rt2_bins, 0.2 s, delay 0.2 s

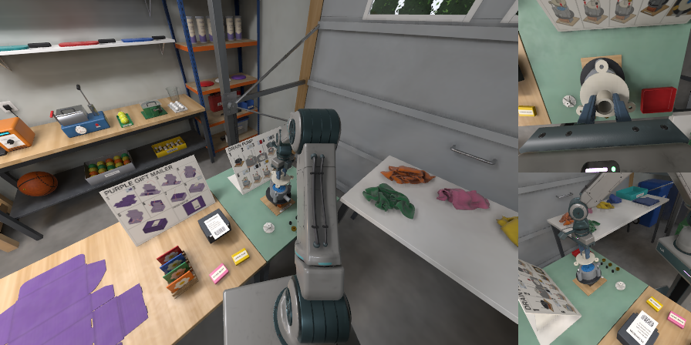R 617 -94 207, 0 0 -100, 48 -88 0, 29. Base. Camera 5 135 821, 72 -13 -68, -18 -98 0

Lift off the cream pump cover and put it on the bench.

0 147 101 123 128 128 128 255 128 128 128
